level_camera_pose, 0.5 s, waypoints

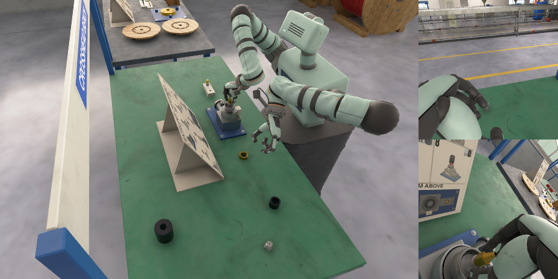R 98 694 921, 0 100 0, -64 0 77, 13, tips 13 21 104, 13 57 105, 5 36 62. L 161 610 566, -60 74 -28, -43 0 90, 20, tips 14 -17 90, 14 -62 91, 5 -37 62. Base. Camera 849, 1 71 70, 100 -1 0
R524674480500600500436500577013t500500500i500500500m500500500 L540653391440574472457500590020t500500500i500500500m500500500 B500500500

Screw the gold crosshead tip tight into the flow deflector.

R525673480500600500404500471013
